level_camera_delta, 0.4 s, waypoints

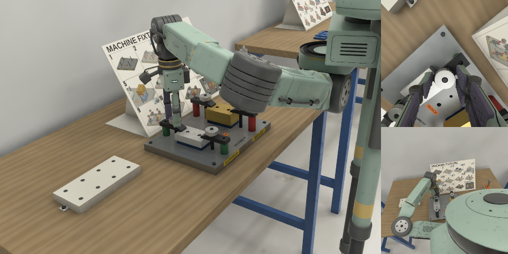R -73 491 1032, 0 100 0, -23 0 97, 42. Base. Camera 581, -3 45 89, 100 6 0

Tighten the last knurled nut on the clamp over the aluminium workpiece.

R500500500500399500500 B500500500
